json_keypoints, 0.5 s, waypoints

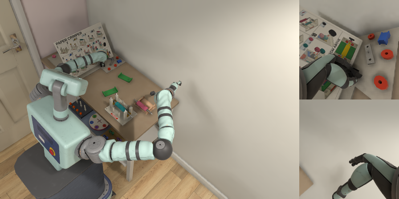R 648 -238 313, 47 7 -88, 87 13 48, 81, tips 13 -10 103, 18 89 104, 3 90 105. L 663 449 30, 0 0 -100, -50 -87 0, 15, tips 13 -25 104, 20 -53 105, 5 -53 105. Base. Camera -184 -692 1363, 50 38 -78, 68 -72 9
{"right": {"points": [590.8, -247.2, 418.6, 603.9, -245.0, 289.2, 691.3, -231.9, 337.4], "thumb": [12.6, -10.4, 103.3], "index": [17.8, 89.0, 104.3], "middle": [3.4, 89.6, 105.3]}, "left": {"points": [663.0, 449.7, 150.3, 654.5, 434.3, 30.3, 671.9, 464.6, 30.2], "thumb": [13.1, -25.0, 103.8], "index": [20.0, -52.5, 105.1], "middle": [4.9, -52.5, 104.7]}, "base": [0.0, 0.0, 0.000]}

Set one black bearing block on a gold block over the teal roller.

{"right": {"points": [590.7, -247.2, 418.6, 603.9, -245.0, 289.2, 691.2, -231.9, 337.4]}, "left": {"points": [649.6, 438.9, 179.7, 644.3, 431.1, 59.6, 655.8, 447.5, 59.7], "thumb": [13.9, -36.5, 100.2], "index": [19.0, -45.7, 103.1], "middle": [5.4, -47.3, 102.1]}}
